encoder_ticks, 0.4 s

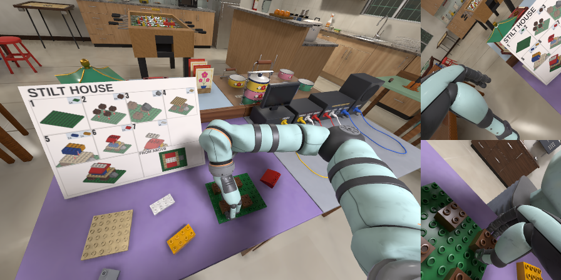R joints 81 63 -67 117 -104 122 31, 367 -182 813, 0 -1 -100, -100 -1 0, 26, tips 12 20 104, 17 58 105, 3 58 105. L joints -44 110 111 112 145 -120 82, 395 337 1154, 0 0 -100, -100 0 0, 81, tips 13 10 103, 18 -89 104, 3 -90 105. Torso joints 134. Base. Head -21 29. Camera 224 -32 1243, 65 -31 -69, -34 -93 10
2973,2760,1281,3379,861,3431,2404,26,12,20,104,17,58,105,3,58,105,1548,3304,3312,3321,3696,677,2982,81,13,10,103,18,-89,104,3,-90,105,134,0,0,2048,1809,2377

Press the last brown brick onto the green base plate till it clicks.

2973,2756,1272,3374,854,3430,2396,11,14,43,96,17,42,100,3,49,102,1548,3304,3312,3321,3696,678,2981,81,13,10,103,18,-89,104,3,-90,105,134,0,0,2048,1811,2377
